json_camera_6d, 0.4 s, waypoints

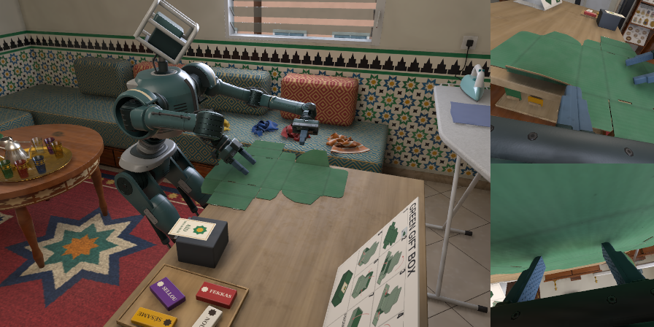R 16 12 1485, 75 65 5, 34 -45 83, 80. L 240 -92 1575, -26 71 -65, -96 -12 26, 0. Base. Camera 725, -2 -88 -47
{"right": {"position": [0.016, 0.012, 1.485], "rotation": [-0.564, 0.608, 0.559, 0.336, -0.449, 0.828], "gripper": 0.080}, "left": {"position": [0.240, -0.092, 1.575], "rotation": [-0.107, -0.691, -0.715, -0.960, -0.115, 0.255], "gripper": 0.000}, "base": [0.000, 0.000, 0.000]}

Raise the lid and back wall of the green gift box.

{"right": {"position": [0.011, 0.002, 1.479], "rotation": [-0.623, 0.556, 0.550, 0.328, -0.452, 0.829], "gripper": 0.080}, "left": {"position": [0.257, -0.081, 1.569], "rotation": [-0.082, -0.761, -0.643, -0.959, -0.115, 0.260], "gripper": 0.000}, "base": [0.000, 0.000, 0.000]}
